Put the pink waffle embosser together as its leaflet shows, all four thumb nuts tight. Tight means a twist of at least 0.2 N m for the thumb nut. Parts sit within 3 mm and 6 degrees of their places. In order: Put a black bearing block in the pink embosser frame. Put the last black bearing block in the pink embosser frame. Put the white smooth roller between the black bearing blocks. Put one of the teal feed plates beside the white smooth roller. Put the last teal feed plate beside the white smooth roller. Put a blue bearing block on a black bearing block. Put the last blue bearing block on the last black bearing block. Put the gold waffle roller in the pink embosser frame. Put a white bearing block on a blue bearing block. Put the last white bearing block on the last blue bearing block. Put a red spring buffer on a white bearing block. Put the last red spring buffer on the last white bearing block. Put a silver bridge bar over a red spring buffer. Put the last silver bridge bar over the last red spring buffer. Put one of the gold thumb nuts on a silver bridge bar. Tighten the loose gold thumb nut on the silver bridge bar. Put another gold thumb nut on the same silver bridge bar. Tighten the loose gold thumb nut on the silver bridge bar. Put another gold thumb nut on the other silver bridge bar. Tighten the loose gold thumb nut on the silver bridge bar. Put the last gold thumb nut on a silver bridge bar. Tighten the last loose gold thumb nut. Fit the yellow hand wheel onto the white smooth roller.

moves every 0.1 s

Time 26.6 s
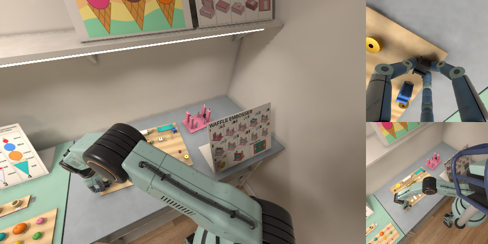C546 R396682315500600499405500467020t500471647i511507647m490507647e461567292

Rt500510499i493495497m506495498
Rt500511498m506494497
Rt500513496i497495497m504494497
Rt500514494i498495498m503494497
Ri499494498m502494497
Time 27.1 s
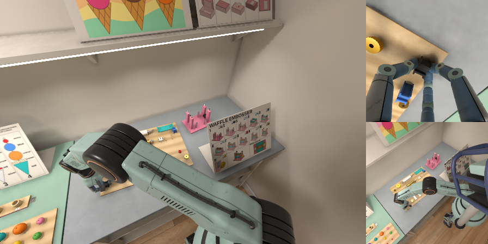C546 R396681315500600499405500467015t500474648i507507646m493507647e461567292

hold
R500499500
R500493500
R500485500
R500476500
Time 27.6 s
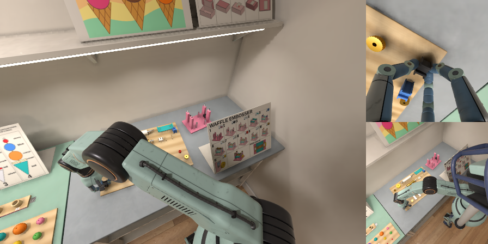C546 R396680315500600499405500467015t500475647i507508646m493508646e462565291

R500471500
R500475500
R499483500
R499491500500500500500
hold
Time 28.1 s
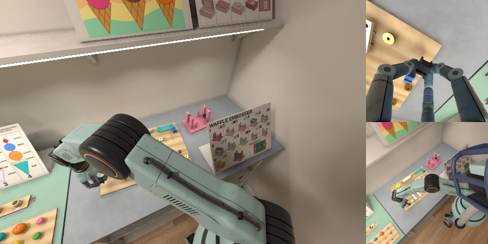C546 R396668315500600499405500467015t500475647i507508646m493508646e464559290

hold
hold
R511497510
R523493521500499500500
R533489531500498500500
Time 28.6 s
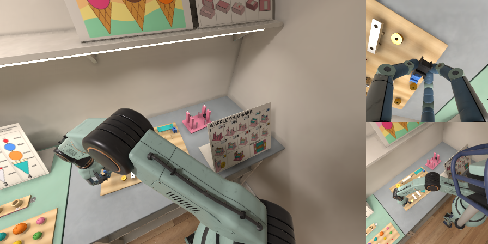C546 R401666319500600500406500467015t500475647i507508646m493508646e468555293

R539487537500498500500
R542486540500498499500
R544485540500498499500
R544485540500498499500
R544485541500498499500
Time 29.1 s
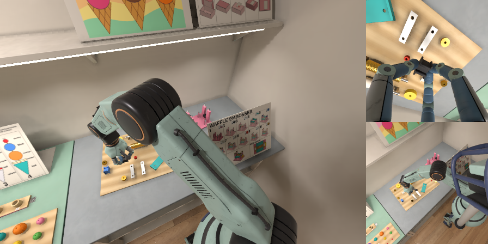C546 R424658340500600499407499463015t500475647i507508646m493508646e482544302

R543486541500498499500
R543486541501498499500
R543486541501498499500
R543486540500498499500
R544486540500498499500
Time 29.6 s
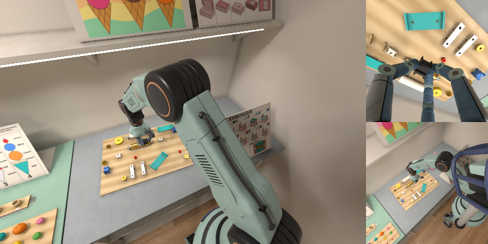C546 R447651362500600499409500460015t500475647i507508646m493508646e495539311

R544485541500498499500
R543486541500498499500
R543486541500498499500
R544487540500498499500
R544488540501498499500
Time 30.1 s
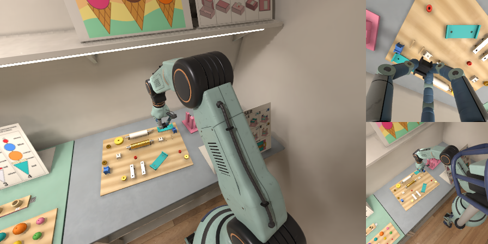C546 R472643384501600499410500456015t500475647i507508646m493508646e508539319

R544490542501498499500
R544491542500498499500
R544494541500498499500
R544498540501498500500
R541505538501498500500
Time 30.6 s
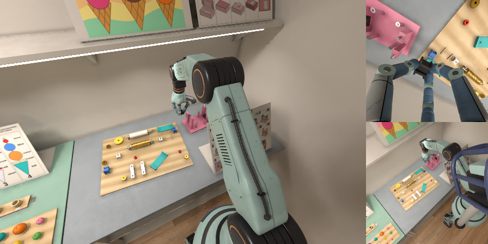C546 R496639406501600499412501452015t500475647i507508646m493508646e519545330

R536512533
R523521521500499499500
R512527511
R503524504
R500518501
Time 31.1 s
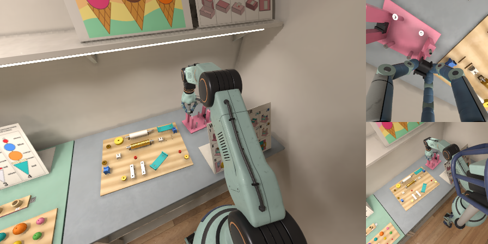C546 R507650416502600499413501451015t500475647i507508646m493508646e523557338

R500510500501500500500
hold
hold
hold
R499503499
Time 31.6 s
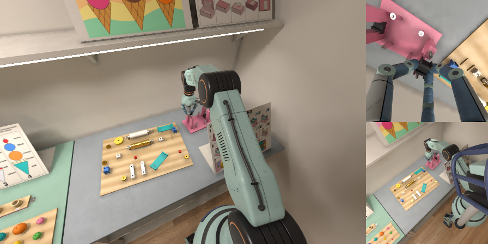C546 R507652417502600499413501451015t500475647i507508646m493508646e523557339

R499507499
R500508500
R500507500
R500504500
hold
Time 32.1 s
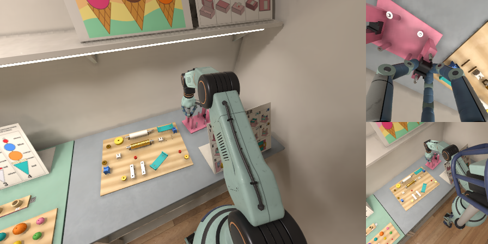C546 R507656416502600499413501451015t500475647i507508646m493508646e523559339

hold
R500510500
R500521500
R500525500
R500525499
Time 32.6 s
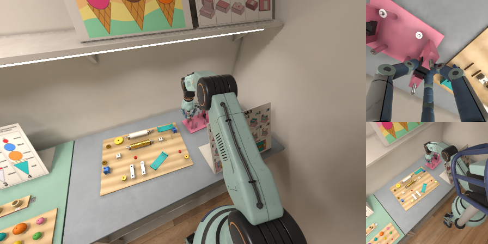C546 R507663416502600499413501451016t500474647i507508646m493508646e522562341

R500525500
R500526500
R500521500
R500515499
R500508499
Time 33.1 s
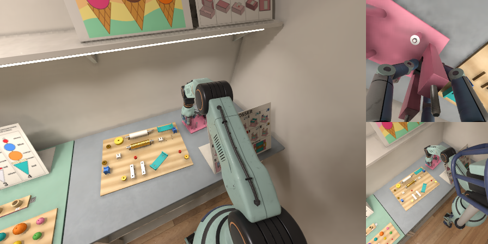C546 R507675416502600499413501451016t500474647i507508646m493508646e522569343

hold
hold
hold
R500500500t500490501i504502500m496502500
hold
Rt500490501
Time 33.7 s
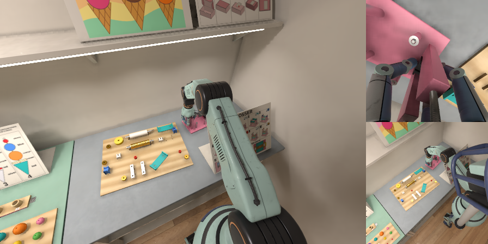C546 R507675416502600499413501451022t500468648i509509646m491509646e522570344

Rt500490500i504502500m496503500
Rt500491499i502500500m497500500
Rt500491499i502498500m498499500
Rt500490499m499498501
Rm500498500
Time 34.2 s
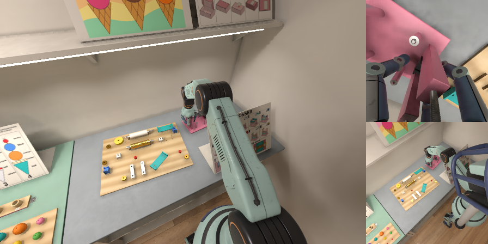C546 R507675416502600500413501451036t500454647i513509646m487510646e522569344

Rm500498500
Ri500498501m500499500
Ri500497501
Ri500496501m500499501
R500498500m500499500
R501486500i500497499
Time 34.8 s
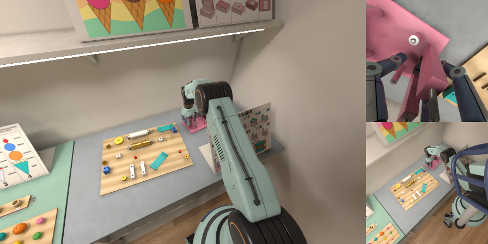C546 R507674416502600499413501451038t500450647i513507648m487508647e522569343

R501473500i500497498
R501462500i501499498
R501456501i501499498
R500453501i501500498
R498454500500501500500i499499498
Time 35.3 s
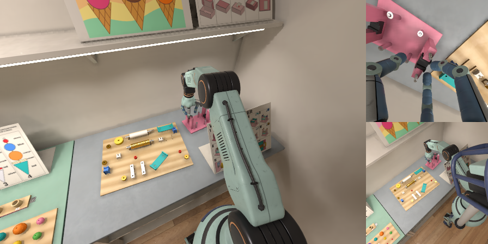C546 R507652416502600500413501451038t500450647i514507645m487508647e523558339

R489457498500507500500i499500499
R476462496501514501500i499500501
R460479492501523501500
R447495489501531502500
R443505489502534503500i500500501
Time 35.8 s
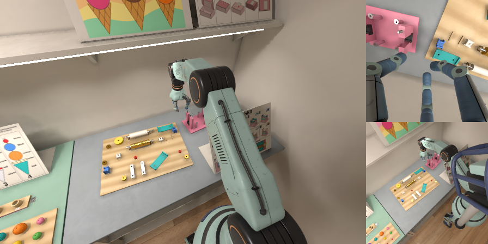C546 R488640413500600502401500489038t500450647i513507646m486508647e516553334

R442509489502534504500
R444513489502533504500
R444516489501534504500
R446519489501533504500
R446522489501532505500
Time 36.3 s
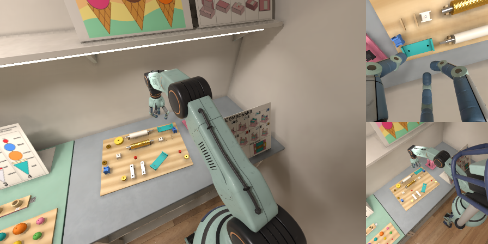C546 R457649407496600506413494549038t500450647i514507647m486508647e502560332

R447523489501532505500
R447524489501532505500
R447524489500532505500
R450524490500530506500
R459528492500525505500
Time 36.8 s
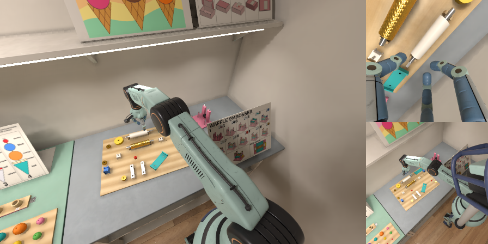C546 R429661402492599509455488589038t500450647i514507647m487508647e487577330

R471528494500518504500
R484525497500510502500
R493518500501504501500
R498510501
hold
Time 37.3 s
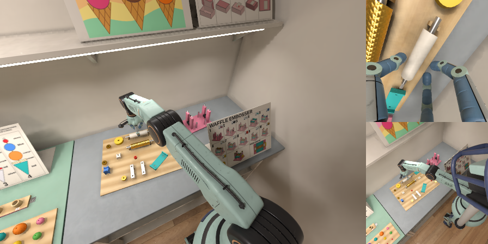C546 R423671401492599511468487594038t500450647i514507647m486508647e482590329

hold
hold
R502510500
R503520499499499501500
R502521499
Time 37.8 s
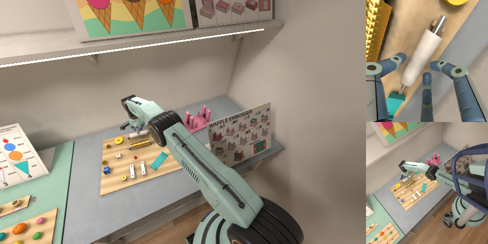C546 R423677400491599510467487594038t500450647i514507647m486508647e482591330

R500515500500500500500
R499508500
hold
hold
Rt500511500i493496499m507496499
Rt500515500i491495497m509495497
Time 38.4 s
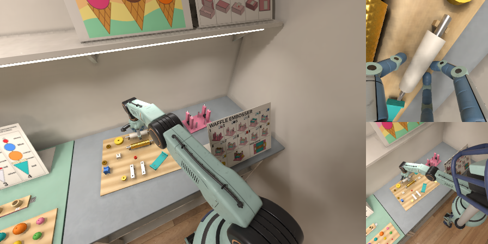C546 R423680401491599510467487594035t500452647i513507647m487507646e482594330

Rt500515500i491495496m509495497
Rt500514500i493496497m507496497
Rt500514499i491494495m508495496
Rt500515498i490493494m510493494
Ri489492493m510492493
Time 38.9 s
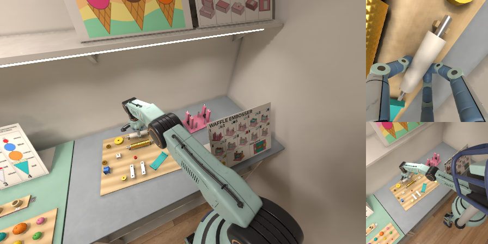C546 R423680400491599510467487594019t500462649i506504645m494504645e482594330

Ri489492492m510491492
Ri489491492m510490492
hold
hold
R500493500
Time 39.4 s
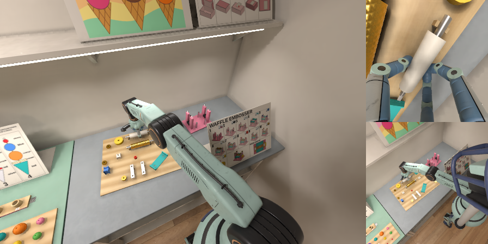C546 R423680401491599510467487594019t500462649i506504645m494503645e482594330

R500485501
R500475501
R501469500
R501473499
R500481499
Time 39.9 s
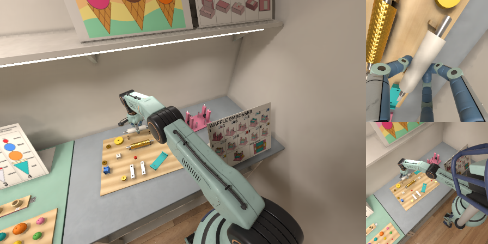C546 R423667401491599511467487594019t500462649i506504645m494503645e483586329

hold
R500497500
hold
hold
R513491504500499500500
R528484509501498501500
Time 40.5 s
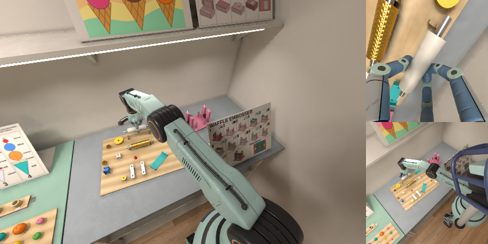C546 R424666401491599510467487594019t500462649i506504645m494503645e484582329

R539477512501498501500
R546475513501498501500
R548473514501498501500
R547474514501497501500
R548474515502497501500
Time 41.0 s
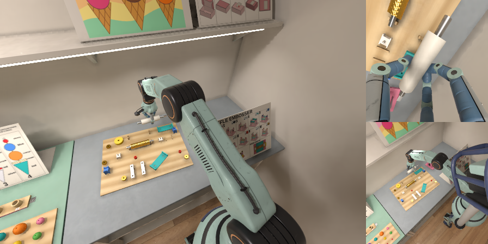C546 R447653407488598513464484592019t500462649i506503645m494503645e499561330

R548475515502498501500
R549477515501498500500
R551480515501497500500
R552483515501497501500
R551486515501498501500
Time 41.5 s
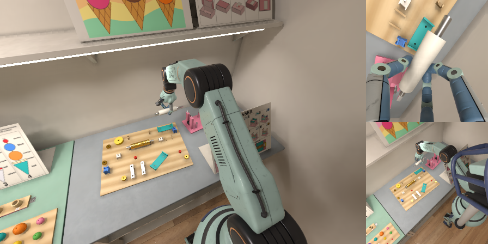C546 R476640416485598516459479589019t500462649i506503645m494503645e514549331

R552490516502498501500
R553493516502497501500
R555496517502497500500
R555498516502497500500
R551501515502498501500
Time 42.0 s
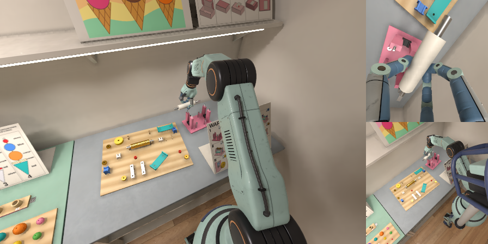C546 R505637425482597519455475586019t500462649i506503645m494503645e529547333

R549504515502498501500
R538514511501498500500
R526524507501499500500
R513528504
R504527501
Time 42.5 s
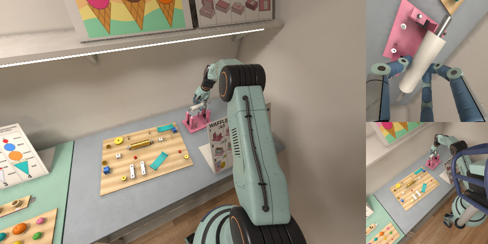C546 R523647430480596520453472584019t500462649i506503645m494503645e537553338

R500527499
R500526499
R500527499
R500526500
R500523499
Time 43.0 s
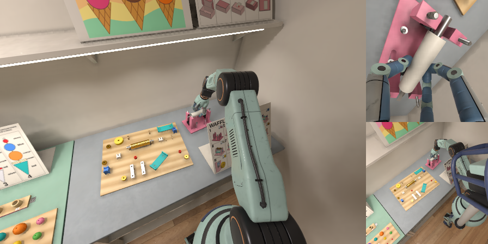C546 R523662430480596520453473584019t500462649i506503645m494503645e537560342

R500517500
R500510499
R500502500
hold
hold
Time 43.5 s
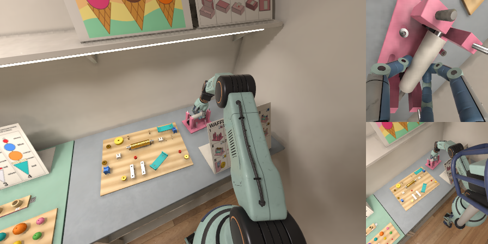C546 R523667430480596521453472584019t500462649i506503645m494503645e537563343

R500503500
R500507500500500499500
R500508499
R500506499
hold
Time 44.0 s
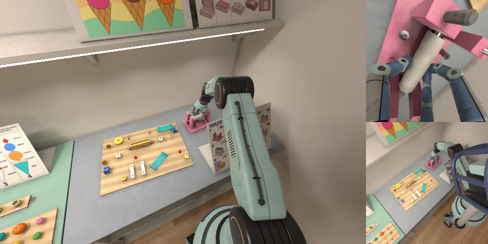C546 R523670430481596521453473584019t500462649i506503645m494503645e537564344

hold
hold
hold
R500505500
R500510500
R500508500
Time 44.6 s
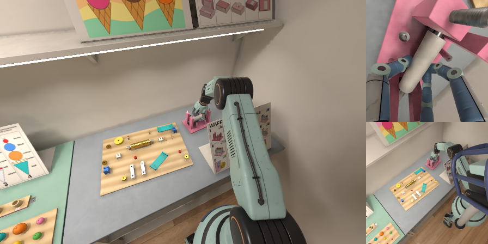C546 R523672430481596521453473584019t500462649i506503645m494503645e537566344

hold
hold
hold
Rt500484499i506503500m494503500
Rt500482500
Rt500480500
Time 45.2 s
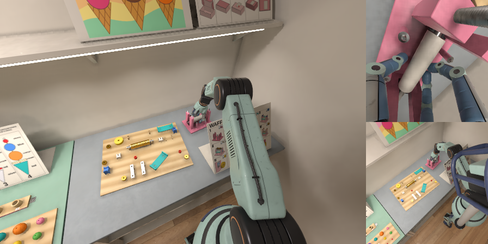C546 R523673430481596521453473584033t500448649i510505644m490505644e537566345

Rt500486498i506504500m493504501
R500501500t500499498i505503501m494504502
Rt500506499i503502502m496503502
Rt500508499m499501501
Rm499501502
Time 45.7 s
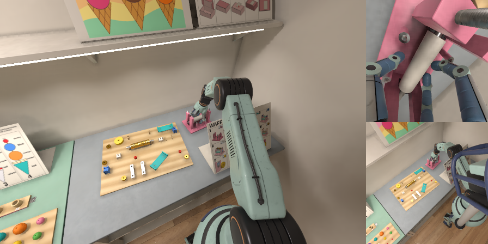C546 R523673430481596521453473584042t500447647i515509646m485508646e537566345

Rm500502502
Rt500501500m500502502
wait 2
R500487500m500502499
R500473501m501501498
R500463501
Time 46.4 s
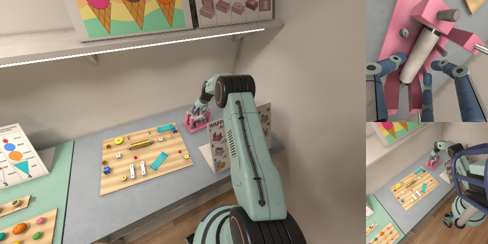C546 R523665430481596521453473584041t500449647i515508646m486510646e537563343

R500460500m500499500
R500459500
R500462500t500501500
R500471501m500499500
R500481500
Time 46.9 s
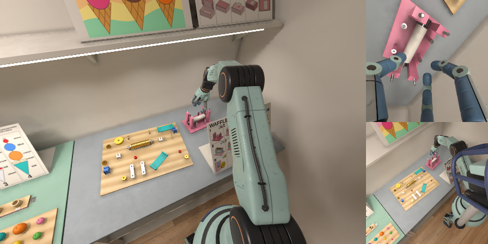C546 R523647430481596521453473584041t500449647i515508646m485509647e537553338

R500491500
R500497500
hold
hold
Rt500516500i506503499m494503499
Rt500515501i511506503m489506503
